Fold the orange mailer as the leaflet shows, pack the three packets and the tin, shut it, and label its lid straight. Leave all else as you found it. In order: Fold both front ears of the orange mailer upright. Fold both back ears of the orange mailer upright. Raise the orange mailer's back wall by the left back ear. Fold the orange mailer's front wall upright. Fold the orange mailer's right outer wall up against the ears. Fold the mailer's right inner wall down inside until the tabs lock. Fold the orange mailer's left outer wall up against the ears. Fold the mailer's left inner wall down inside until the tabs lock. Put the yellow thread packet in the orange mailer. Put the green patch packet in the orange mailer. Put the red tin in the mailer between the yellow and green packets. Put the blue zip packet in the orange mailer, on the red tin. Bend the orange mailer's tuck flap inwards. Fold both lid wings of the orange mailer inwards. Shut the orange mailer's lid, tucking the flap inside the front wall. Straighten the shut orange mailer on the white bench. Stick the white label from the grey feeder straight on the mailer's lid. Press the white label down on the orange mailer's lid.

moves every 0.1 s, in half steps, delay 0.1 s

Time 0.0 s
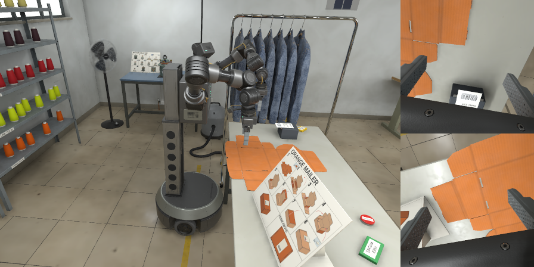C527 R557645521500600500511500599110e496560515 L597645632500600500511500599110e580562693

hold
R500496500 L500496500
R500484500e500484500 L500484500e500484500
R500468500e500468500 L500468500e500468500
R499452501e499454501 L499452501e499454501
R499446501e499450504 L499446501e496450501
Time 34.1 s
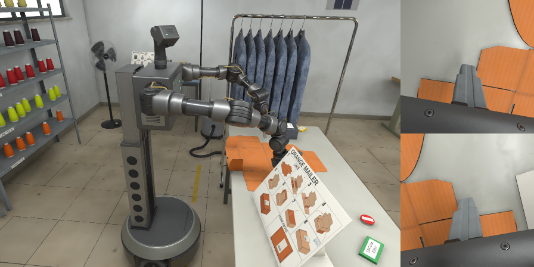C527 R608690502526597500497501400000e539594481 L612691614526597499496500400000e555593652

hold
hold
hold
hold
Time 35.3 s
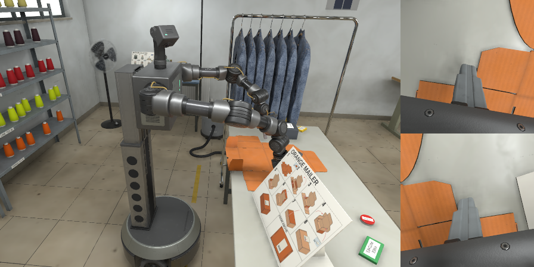C527 R608692503526597499497500400000e539595481 L611693613526597500497500400000e555594651

R503530506 L500528492
R501512510 L500512492
R498504513 L497506489
R500504517 L499506484
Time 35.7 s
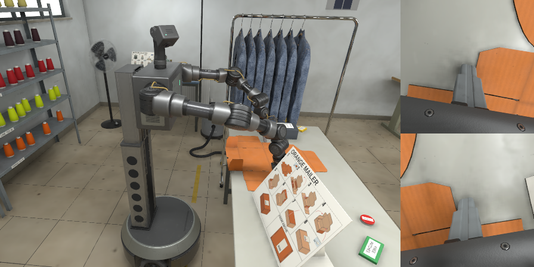C527 R608697504526597498496499400000e540600485 L612697611526597500498501400000e555599647

R503504517 L499504482
R503496514 L500496483
R501484510 L500486486
R503468514 L500470483
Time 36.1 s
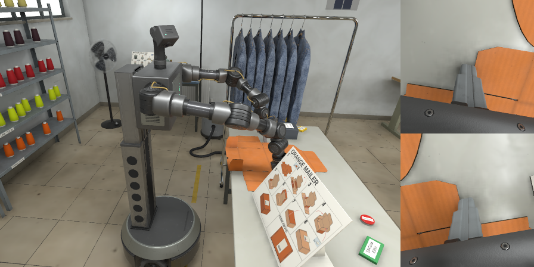C527 R609696505525597497496498400000e540599486 L612696610526597501498502400000e555598646

R501456521 L497456477496502501500
R500448534507498499500 L496446467493502501500
R499446545511498500500 L496444456489502500500
R502452557514498500500 L496452442486500500500
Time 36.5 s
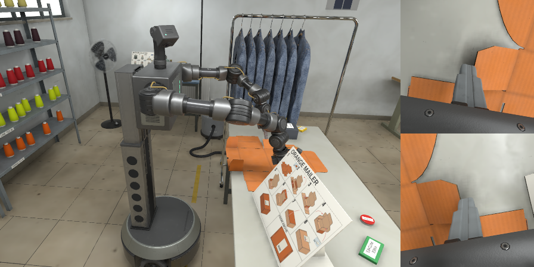C527 R609686508526597499496500400000e540592485 L612686607526597499498500400000e555592646

R503462567514498500500 L497462433486500503500
R503476575514498500500 L498476424486502503500
R505488574513500502500 L500488425487502501500
R503496572511500500500 L498496426489500500500
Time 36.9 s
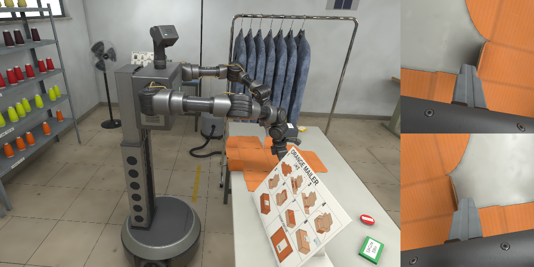C527 R609680522526596508497509400000e541590489 L611681593525596491497491400000e556590642

R502510568510500499500 L498508432489500500500
R501532564510500499500 L497532436489500500500
R502552559511500500500 L498554441489500500500
R502562551511500500500 L498562446489500500500
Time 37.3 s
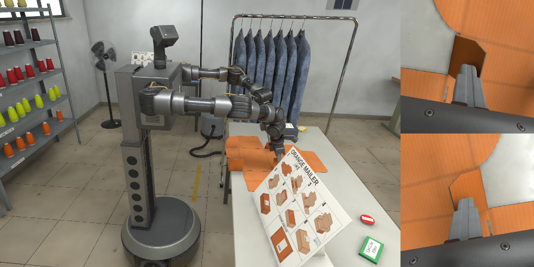C527 R609686534526596514497516401000e542595495 L611686581525595484498484401000e556596634

R504556547510500499500 L499556453490500501500
R502540531 L499540467494500500500
R500524523 L497524477
R498512507 L497512491
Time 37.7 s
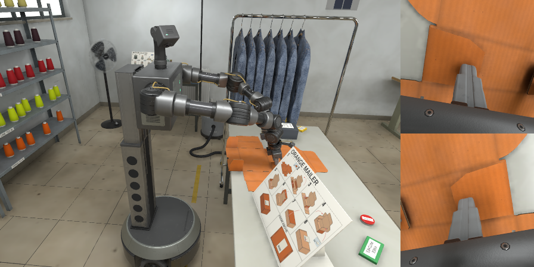C527 R610694541526595518497520402000e542603500 L611694574525595480498480402000e555603629

R500500506503500500500 L500500494
R498466507504500501500 L499464493496500501500e506470511
R498426510506500500510e502442473 L497422491496500501510
R490406507503500500508 L486402503500500500508
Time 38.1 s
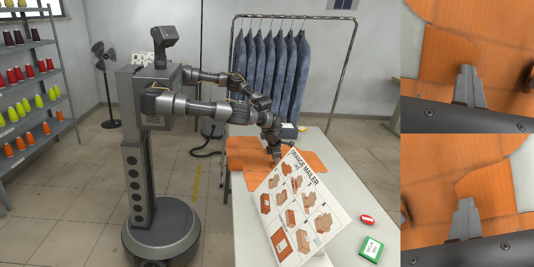C527 R610688542526594520497522402003e542598498 L611688573525595479498478402000e556598631

R473416510499500501526 L466414514507500499521
R445458518490500501500 L437456530518500499500
R425496520483500500540 L416488543528500500523
R419524526482500501540 L403512550530500502500
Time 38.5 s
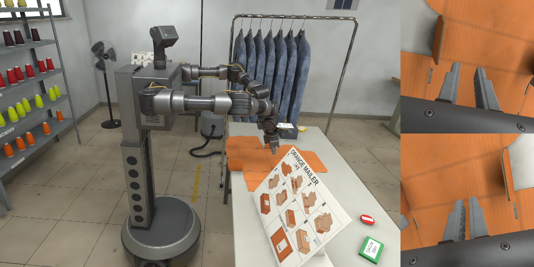C527 R600678545527595515497516401022e542589494 L600677577525596488498489401033e556587635

R426536527482500501540 L402520551525500500505
R436548532483500503528 L399530551
R447556535484500501529 L400538547e500514537
R454560536487500501500 L402540540501500501500e500518531
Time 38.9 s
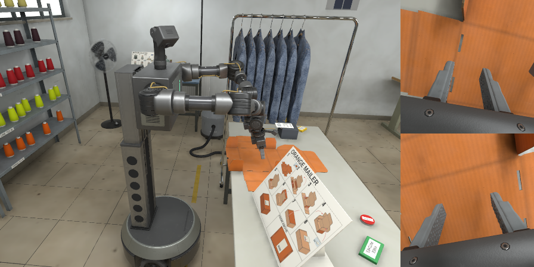C527 R587687551526596504496505400078e542592501 L580682587526597499498500400038e556588641

R460558533489500500500 L403532527e500514514
R473546518493500501500 L404524516
R489532506 L404522507501500501503
R499522499e500508511 L405520503
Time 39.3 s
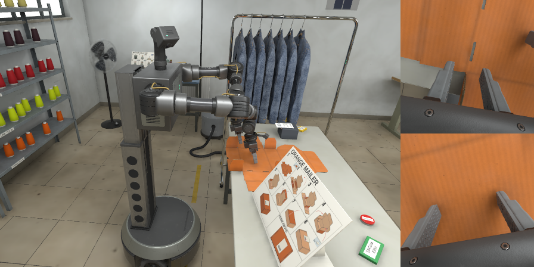C527 R582696555525597499496500400080e542598508 L561687591526597499498500400038e556591642

R500522500e498508507 L411520503e500508460
L442512504e502498467
L479506501
hold
